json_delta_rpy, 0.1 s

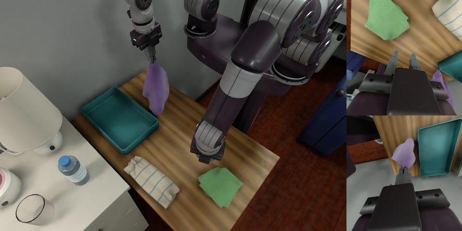R 304 -222 305, -9 -1 -100, 99 -4 -9, 2. L 408 133 142, -20 -9 -98, 42 -91 0, 34. Base. Camera 706 275 790, -43 -42 -80, -68 73 -2

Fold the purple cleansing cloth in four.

{"right": {"position": {"x": 3.6, "y": 11.6, "z": 11.0}, "rotation": {"roll": 0.3, "pitch": -0.9, "yaw": -0.1}}}
